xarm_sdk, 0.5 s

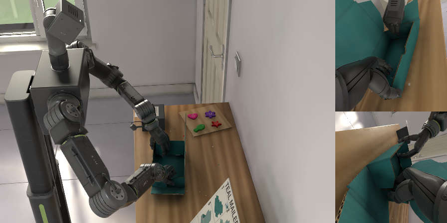R 433 -111 30, 47 -3 -88, 9 100 1, 0, tips 6 34 102, 14 42 105, 5 38 53, -9 36 47, -18 35 43. L 389 77 42, -7 7 -100, -74 66 10, 49, tips 13 -10 105, 18 -73 105, 3 -69 105, -10 -68 102, -23 -69 92. Base. Camera 363 -1424 1397, 4 80 -60, 100 -6 -2
right.set_servo_cartesian([433.5, -111.4, 30.3, 179.3, 28.4, 174.5])
right.set_gripper_position(0)
right.move_thumb(5.5, 34.4, 102.4)
right.move_index(14.2, 42.5, 105.2)
right.move_middle(5.3, 37.6, 52.6)
right.move_ring(-8.6, 36.3, 46.9)
right.move_little(-18.3, 34.8, 42.8)
left.set_servo_cartesian([388.6, 77.1, 42.2, 174.3, 0.0, -131.8])
left.set_gripper_position(516)
left.move_thumb(12.8, -9.8, 104.6)
left.move_index(17.6, -73.2, 105.4)
left.move_middle(3.4, -69.5, 105.2)
left.move_ring(-10.3, -67.7, 102.4)
left.move_little(-22.6, -69.4, 92.2)
base.move(0.0, 0.0, 0.0)

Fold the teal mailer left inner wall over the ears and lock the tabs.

right.set_servo_cartesian([430.7, -110.3, 20.7, 179.9, 28.3, 174.4])
right.move_thumb(16.3, 67.1, 81.9)
right.move_index(22.1, 7.4, 79.1)
right.move_middle(5.3, 37.6, 52.5)
right.move_ring(-8.9, 35.7, 46.5)
right.move_little(-17.9, 34.8, 42.8)
left.set_servo_cartesian([384.7, 94.8, 35.4, 183.1, -0.2, -150.0])
left.set_gripper_position(589)
left.move_thumb(12.8, -4.8, 104.6)
left.move_index(17.3, -72.4, 105.5)
left.move_middle(3.4, -73.6, 105.2)
left.move_ring(-10.4, -75.7, 101.4)
left.move_little(-22.6, -75.4, 91.2)
base.move(-0.2, 0.0, 0.0)
